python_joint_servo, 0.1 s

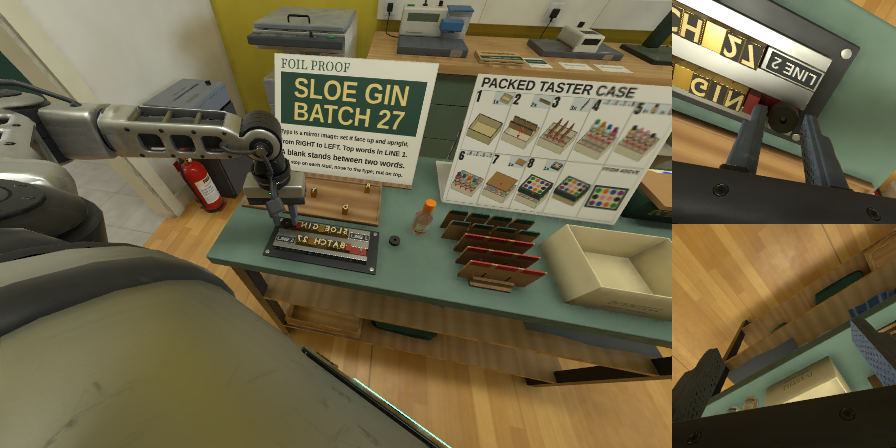R joints 154 85 -128 128 -70 107 -135, 286 -339 256, 0 0 -100, 0 100 0, 110. L joints 59 79 -75 127 -104 81 -100, 324 311 50, 0 0 -100, -53 85 0, 30. Torso joints 407. Base. Head 31 52. Camera 104 39 453, 53 32 -79, 52 -85 0
right.servo_j([2.696, 1.488, -2.236, 2.242, -1.214, 1.875, -2.362])
right.gripper.move(0.110)
left.servo_j([1.038, 1.374, -1.310, 2.212, -1.813, 1.419, -1.738])
left.gripper.move(0.030)
torso.move(0.407)
base.move(0.000, 0.000, 0.000)
head.move(0.550, 0.907)

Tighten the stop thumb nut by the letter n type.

left.servo_j([1.012, 1.371, -1.280, 2.209, -1.811, 1.426, -1.235])
head.move(0.549, 0.907)
